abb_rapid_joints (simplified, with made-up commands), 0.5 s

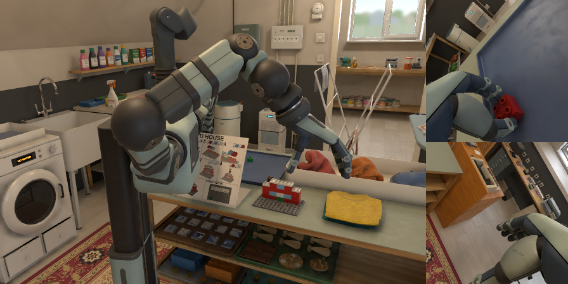R joints 170 59 50 103 84 -19 -53, 435 -355 442, 0 0 -100, 100 0 0, 81, tips 13 -10 103, 18 89 104, 3 90 105, -11 90 102. L joints 144 76 -70 67 -13 3 8, 93 794 25, -1 0 -100, -10 -99 0, 26, tips 13 -20 104, 21 -59 105, 6 -59 105, -8 -34 51. Torso joints 795. Base. Camera 311 -975 701, -12 94 -31, 99 12 -2
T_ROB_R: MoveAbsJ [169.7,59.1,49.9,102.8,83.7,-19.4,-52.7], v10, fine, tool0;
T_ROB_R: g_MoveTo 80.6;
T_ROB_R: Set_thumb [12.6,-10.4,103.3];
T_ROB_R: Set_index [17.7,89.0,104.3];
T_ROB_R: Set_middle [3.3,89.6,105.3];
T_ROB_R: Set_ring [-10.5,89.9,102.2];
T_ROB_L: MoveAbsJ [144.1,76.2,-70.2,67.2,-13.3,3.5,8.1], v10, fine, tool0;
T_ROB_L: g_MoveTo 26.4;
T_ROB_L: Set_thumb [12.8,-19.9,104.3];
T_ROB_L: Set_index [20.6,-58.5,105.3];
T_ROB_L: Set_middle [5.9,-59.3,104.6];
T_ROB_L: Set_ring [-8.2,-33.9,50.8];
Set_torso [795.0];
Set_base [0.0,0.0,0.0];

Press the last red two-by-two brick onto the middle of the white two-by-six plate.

T_ROB_R: MoveAbsJ [169.6,59.2,49.9,102.8,83.7,-19.4,-52.8], v10, fine, tool0;
T_ROB_L: MoveAbsJ [144.5,69.3,-75.8,72.9,-17.3,3.6,11.8], v80, fine, tool0;
T_ROB_L: g_MoveTo 11.8;
T_ROB_L: Set_thumb [14.8,-37.9,98.8];
T_ROB_L: Set_index [19.2,-48.1,102.4];
T_ROB_L: Set_middle [5.3,-50.7,101.8];
T_ROB_L: Set_ring [-8.2,-35.0,47.6];
Set_base [-0.1,0.0,0.0];
